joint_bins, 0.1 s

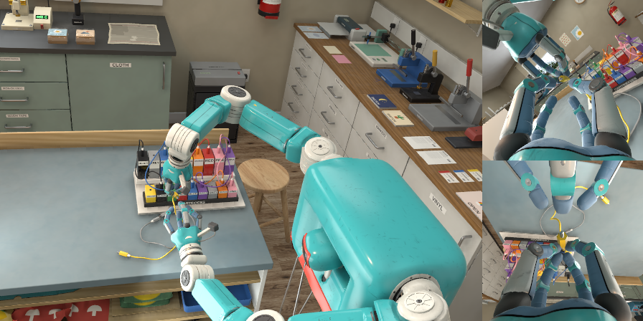R joints 78 73 -64 110 89 -105 93, 434 -354 239, 2 -26 -97, 76 -62 18, 8, tips 0 -12 123, 14 0 123, 0 9 121, -8 0 121. L joints 70 -2 -82 57 -131 -31 -69, 427 -283 218, 8 -96 25, -100 -8 1, 30, tips 0 22 123, 22 0 123, 0 -22 123, -22 0 123. Torso joints 510. Base. Camera 623 744 1123, -27 -78 -56, -96 24 12

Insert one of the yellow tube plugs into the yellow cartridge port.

140 116 111 132 120 121 146 10 128 128 128 128 128 128 128 128 128 128 128 128 128 128 127 127 127 126 127 61 128 128 128 128 128 128 128 128 128 128 128 128 130 128 128 128
